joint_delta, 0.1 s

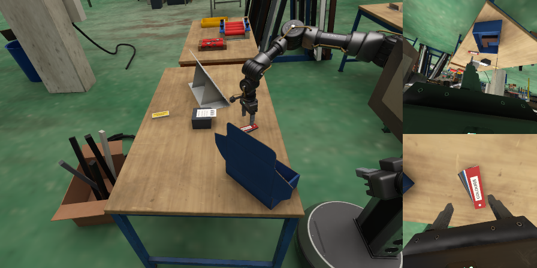R joints 98 32 -126 78 -60 13 -64, 593 -339 877, 0 1 -100, 37 -93 -1, 80. L joints 115 82 -92 136 -50 32 93, 375 265 1157, 15 -75 -65, 97 25 -6, 0. Torso joints 754. Base. Camera 713 655 1633, 11 -75 -65, -99 -7 -9

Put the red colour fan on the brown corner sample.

R432500511444527472399500 L499501499500500499498500 T501 B500500500
